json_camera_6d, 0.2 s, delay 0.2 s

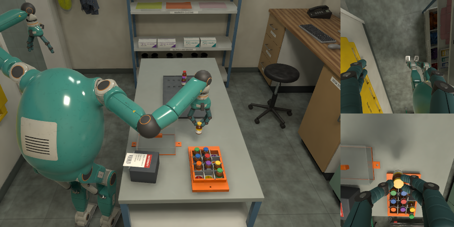R 134 42 1219, 0 79 61, 100 -6 8, 13, tips 0 -15 145, 12 15 146, -12 16 146. L -781 -386 1577, 0 80 61, 97 14 -19, 126, tips 0 75 145, 12 -74 147, -12 -74 147. Base. Camera 1772, 0 -80 -61
{"right": {"position": [0.134, 0.042, 1.219], "rotation": [-0.096, -0.606, 0.790, 0.995, -0.057, 0.077], "gripper": 0.013, "thumb": [0.000, -0.015, 0.145], "index": [0.012, 0.015, 0.146], "middle": [-0.012, 0.016, 0.146]}, "left": {"position": [-0.781, -0.386, 1.577], "rotation": [0.237, -0.589, 0.773, 0.972, 0.141, -0.190], "gripper": 0.126, "thumb": [0.000, 0.075, 0.145], "index": [0.012, -0.074, 0.147], "middle": [-0.012, -0.074, 0.147]}, "base": [0.000, 0.000, 0.000]}

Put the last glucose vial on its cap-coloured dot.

{"right": {"position": [0.147, 0.101, 1.142], "rotation": [-0.054, -0.603, 0.796, 0.999, -0.031, 0.045], "gripper": 0.000, "thumb": [0.000, -0.008, 0.142], "index": [0.012, 0.010, 0.144], "middle": [-0.012, 0.009, 0.144]}, "left": {"position": [-0.781, -0.386, 1.577], "rotation": [0.237, -0.588, 0.773, 0.972, 0.141, -0.190], "gripper": 0.126, "thumb": [0.000, 0.075, 0.145], "index": [0.012, -0.074, 0.147], "middle": [-0.012, -0.074, 0.147]}, "base": [0.000, 0.000, 0.000]}
